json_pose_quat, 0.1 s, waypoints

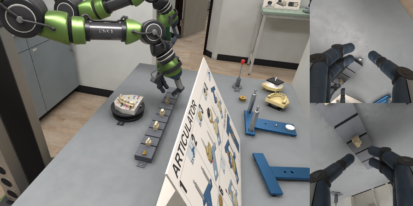R 621 103 76, -3 34 -94, -93 34 16, 23, tips 0 -21 146, 12 20 147, -12 20 146. L 548 329 164, 0 0 -100, 81 58 0, 23, tips 0 21 145, 12 -20 147, -12 -19 147. Base. Camera 773 -628 500, -23 81 -54, 96 28 2
{"right": {"position": [0.621, 0.103, 0.076], "rotation": [0.082, -0.553, 0.815, 0.152], "gripper": 0.023, "thumb": [0.000, -0.021, 0.146], "index": [0.012, 0.020, 0.147], "middle": [-0.012, 0.020, 0.146]}, "left": {"position": [0.548, 0.329, 0.164], "rotation": [0.001, 0.458, 0.889, -0.001], "gripper": 0.023, "thumb": [0.000, 0.021, 0.145], "index": [0.012, -0.020, 0.147], "middle": [-0.012, -0.019, 0.147]}, "base": [0.000, 0.000, 0.000]}

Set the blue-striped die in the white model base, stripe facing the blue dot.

{"right": {"position": [0.621, 0.102, 0.076], "rotation": [0.083, -0.550, 0.817, 0.152], "gripper": 0.024}, "left": {"position": [0.547, 0.328, 0.163], "rotation": [-0.002, 0.456, 0.890, -0.003], "thumb": [0.000, 0.021, 0.146], "middle": [-0.012, -0.020, 0.147]}}
